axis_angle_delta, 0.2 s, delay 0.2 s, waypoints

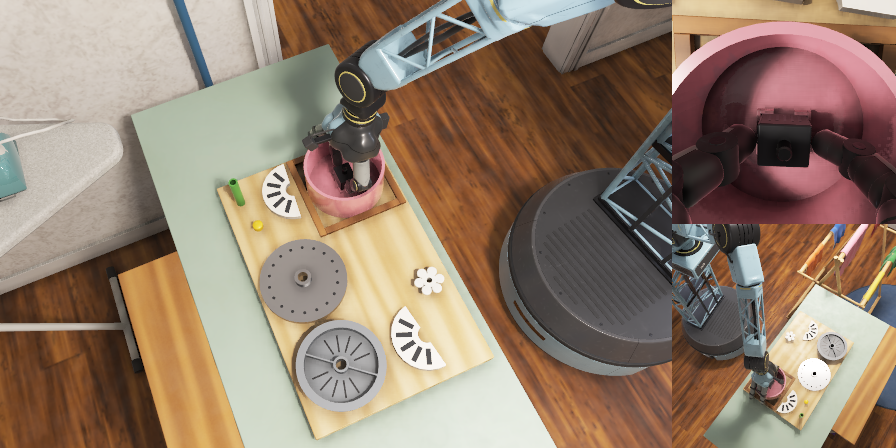R 695 -377 71, 17 -3 -99, -14 -99 1, 42, tips 0 -34 176, 30 98 175, 0 32 178, -30 108 170. Camera 990 136 1076, -20 -38 -90, -85 52 -3

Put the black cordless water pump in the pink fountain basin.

position: 0.0 0.0 0.2; rotation: 0.97 0.22 0.07 0.1; gripper: 4.4; thumb: 0.0 -0.2 0.0; index: 0.0 -0.1 0.1; middle: 0.0 0.1 0.0; ring: 0.0 -0.1 0.1
